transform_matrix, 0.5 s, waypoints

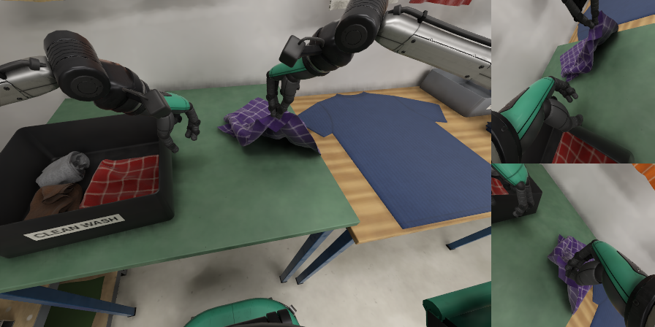R 493 -173 1043, 0 0 -100, 92 40 0, 0, tips 17 40 125, 24 50 125, 7 49 126, -10 43 56, -22 42 51. L 475 50 1004, 1 0 -100, -74 67 0, 36, tips 15 -22 124, 24 -72 126, 6 -72 125, -10 -40 66, -21 -39 59. Base. Head -12 43. Camera 129 -17 1306, 64 -15 -76, -20 -98 2
right matrix: -0.400 0.916 -0.001 0.493 0.916 0.400 0.004 -0.173 0.004 0.001 -1.000 1.043; gripper: 0.000; thumb: 0.017 0.040 0.125; index: 0.024 0.050 0.125; middle: 0.007 0.049 0.126; ring: -0.010 0.043 0.056; little: -0.022 0.042 0.051
left matrix: -0.675 -0.738 0.007 0.475 -0.738 0.675 0.004 0.050 -0.008 -0.003 -1.000 1.004; gripper: 0.036; thumb: 0.015 -0.022 0.124; index: 0.024 -0.072 0.126; middle: 0.006 -0.072 0.125; ring: -0.010 -0.040 0.066; little: -0.021 -0.039 0.059
base: 0.000 0.000 0.000
head: -0.201 0.749

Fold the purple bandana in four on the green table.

right matrix: -0.463 0.887 0.000 0.463 0.887 0.463 0.004 -0.177 0.004 0.002 -1.000 1.070; thumb: 0.016 0.050 0.121; index: 0.022 0.047 0.124; middle: 0.006 0.042 0.123; little: -0.021 0.041 0.051
left gripper: 0.035; thumb: 0.015 -0.021 0.124; ring: -0.010 -0.041 0.066; little: -0.022 -0.039 0.060
base: 0.000 0.000 -0.001
